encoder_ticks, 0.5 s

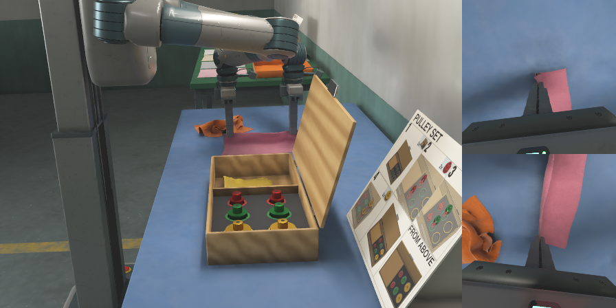R joints 82 0 -110 117 -107 76 -59, 358 87 850, 1 -1 -100, 0 -100 1, 3. L joints 74 26 -92 100 74 -84 75, 573 86 850, -1 0 -100, 0 -100 0, 2. Torso joints 753. Base. Camera 350 -1628 1379, 0 94 -33, 100 -2 -4
2987,2044,794,3385,834,2918,1381,3,2893,2345,998,3185,2896,1095,2900,2,753,0,0,2048

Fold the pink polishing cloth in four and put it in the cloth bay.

2954,1993,780,3309,819,2906,1367,6,2867,2389,988,3187,2871,1123,2868,0,753,0,0,2048
